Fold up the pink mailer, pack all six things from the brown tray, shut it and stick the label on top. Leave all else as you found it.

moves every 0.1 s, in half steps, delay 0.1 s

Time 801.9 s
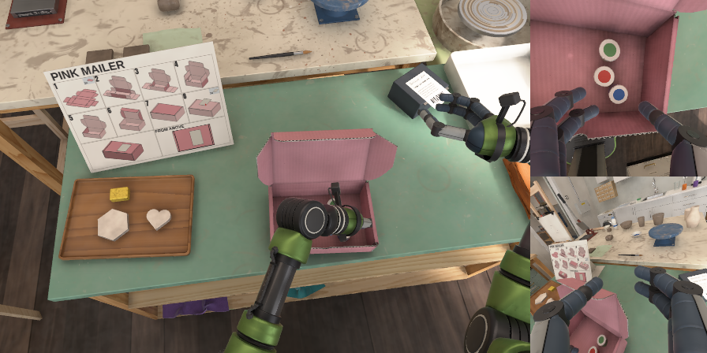C564 R575654361440530574580520556040t500471645i512528647m488528647e591674255 L535716324520595522598479500059t500535645i512451648m488466646e476678231

L355454511t500519500i500496498m500481500
L337484515t500514500
L330494518
L330496518i500498500
L330496516
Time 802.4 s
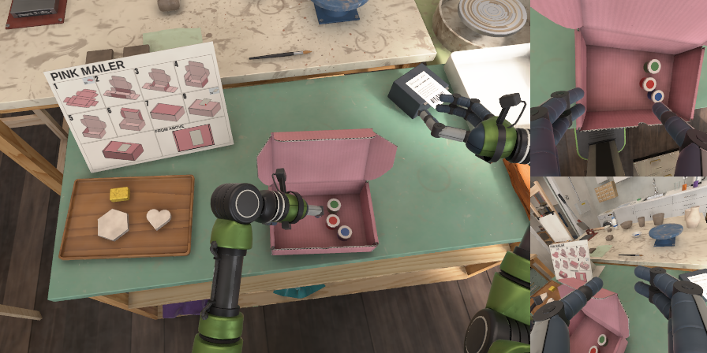C564 R574653360440530574580520556040t500471645i512528647m488528647e591674255 L504710327521595522598479500088t500553645i512448646m488448647e469679231

L331500512499498504500
L330502508499496506500
L330506502499494508500
L331508498499492510500
L331512494496490512500
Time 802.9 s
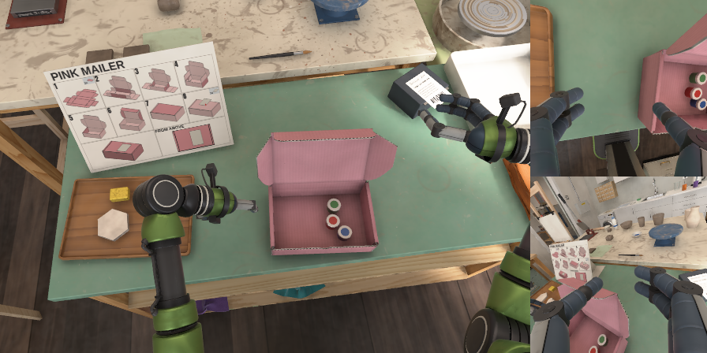C564 R575653360440530574580520556040t500471645i512528647m488528647e591674255 L467710329518596522598481502089t500554645i512447646m488448646e459678234

L331512494498488514500
L333512494498488514500
L334512492498488514500
L334512492498488512500
L334512492498488512500
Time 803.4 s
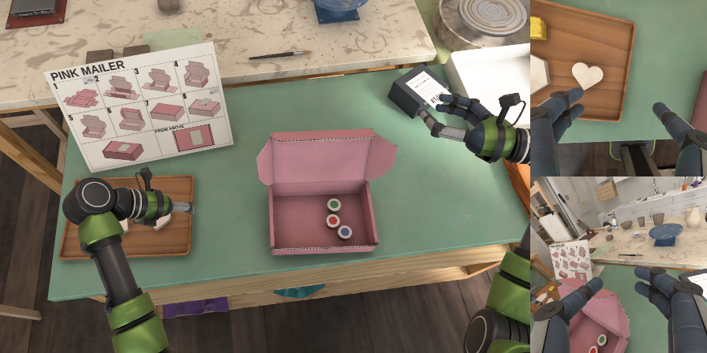C564 R574653360440530574580520556040t500471645i512528647m488528647e591674255 L426713328506597521599491512089t500554645i512447646m488448646e445674239

L336512492498488512500
L340510493498490512500
L364508494498490512500
L396504494499492510500
L440502496
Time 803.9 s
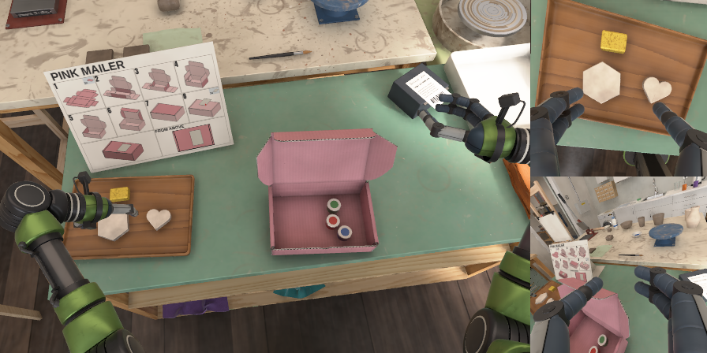C564 R574653360440530574580520556040t500471645i512528647m488528647e591674255 L393716327498598520598498520089t500554645i512447646m488448646e431666245

hold
hold
hold
hold
L497522504494500499500t500503500i500497500m500497500
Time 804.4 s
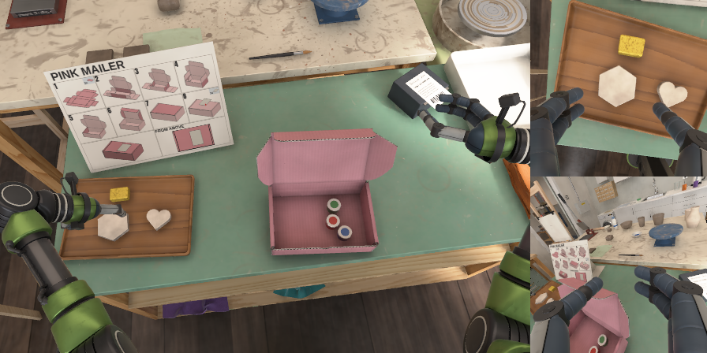C564 R574653360440530574580520556040t500471645i512528647m488528647e591674255 L390716327496598520598500520089t500554645i512447646m488448646e429665245

L494548511488500498500
L492564517484500496500
L494568517482500496500
L496568514486500496500
L497566508490500499500
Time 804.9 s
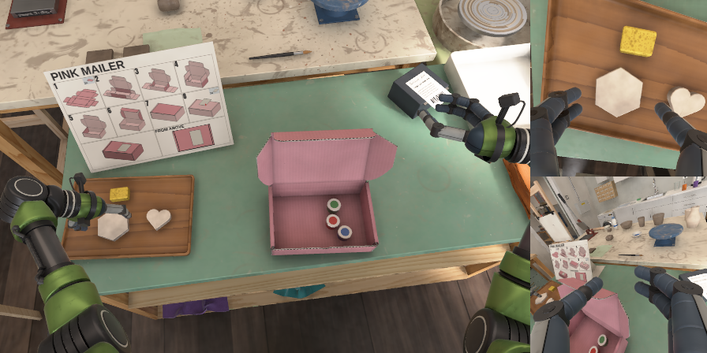C564 R574653360440530574580520556040t500471645i512528647m488528647e591674255 L388728330499599510598499520094t500556646i512445646m488445647e425658253

L500554500
L500540498
L503522496
hold
L503504494
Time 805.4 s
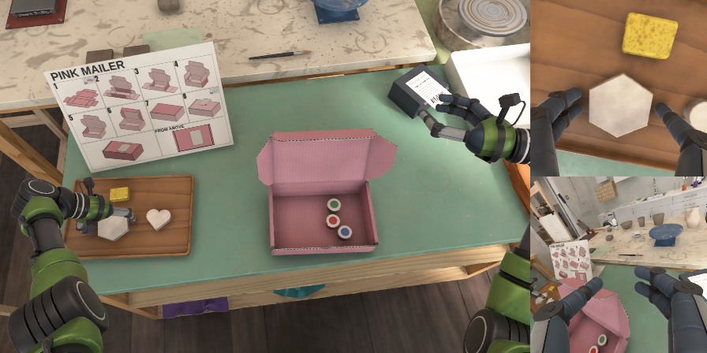C564 R574653360440530574580520556040t500471645i512528647m488528647e591674255 L388737331498600507598500521095t500556646i512444646m488445646e419646261

Lt500496500i500505500m500506501
L501504494500500498500t500495500m500507501
Li500505500
Lt500495500i500505500m500507501
Lt500494500i500505500
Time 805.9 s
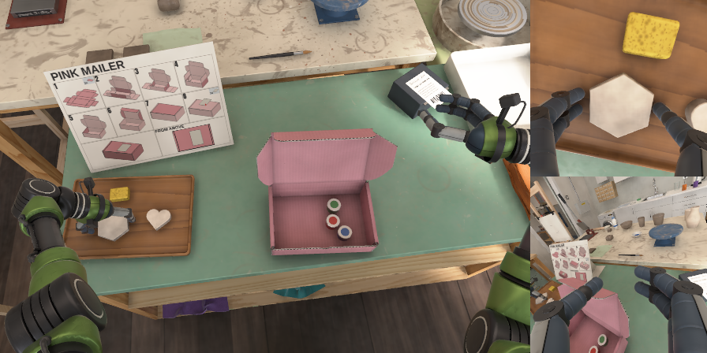C564 R574653360440530574580520556040t500471645i512528647m488528647e591674255 L387738331498600507598501521088t500553645i512450646m488446646e419644262

Li500505500m500507501
Lt500494500i500505500m500502500
Lt500499500i500505500
Li500505500
Lt500492500i500505500m500508501
L505502495t500478498i500514499m500518501
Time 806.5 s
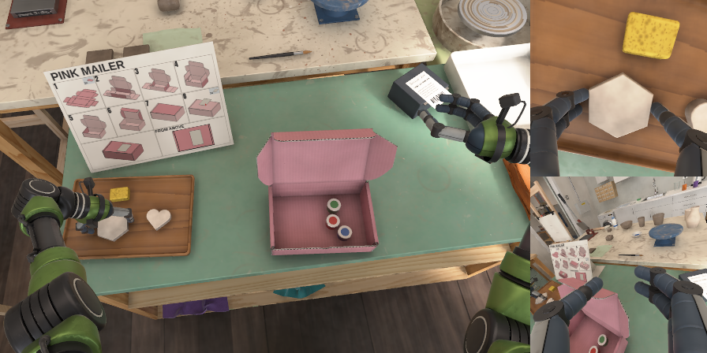C564 R574653360440530574580520556040t500471645i512528647m488528647e591674255 L387738331498600507598501521082t500550645i512455646m488446645e418644262

L505494495t500465494i500524497m500529500
L505478495t500464492i500529495m500531498
L507442495t500465492i500538493m500527498
L505404495m500526497
L529388494500502500500
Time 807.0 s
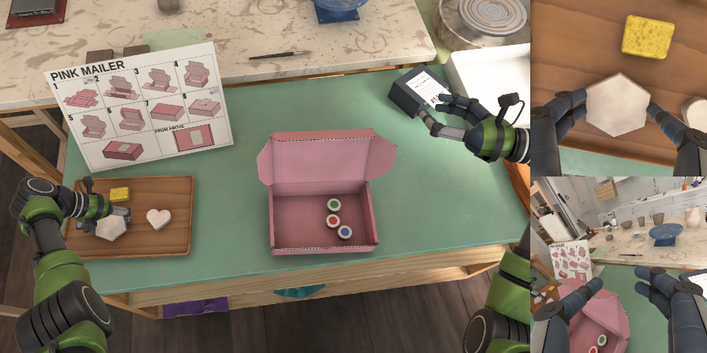C564 R574653361440530574580520556040t500471645i512528647m488528647e591674255 L388734332499600507598500520073t500543645i512453646m488453646e421650259

L565396494500504500500
L605424496500506500500
L631456497500506500500
L646478495498508498500
L650488496498508498500
